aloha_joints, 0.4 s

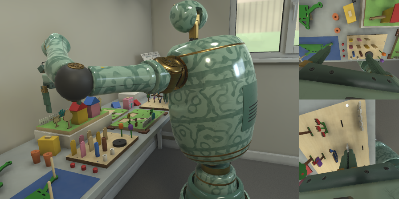R joints 102 63 -103 99 115 -91 -42, 505 -367 22, 0 0 -100, -97 -26 0, 3. L joints 131 84 -100 113 150 -134 79, 404 439 207, 0 0 -100, 0 -100 0, 110. Torso joints 243. Base. Camera -338 862 420, 61 -75 -25, -79 -62 -5
[2.285, 1.474, -1.745, 1.967, 2.616, -2.347, 1.386, 1.00, 1.776, 1.102, -1.805, 1.721, 2.008, -1.592, -0.739, 0.02, 0.243, 0.000, 0.000, 0.000]

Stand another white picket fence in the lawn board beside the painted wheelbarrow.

[2.285, 1.474, -1.745, 1.968, 2.616, -2.347, 1.386, 1.00, 1.862, 1.119, -1.787, 1.765, 2.102, -1.708, -0.673, 0.00, 0.243, 0.000, 0.000, 0.000]
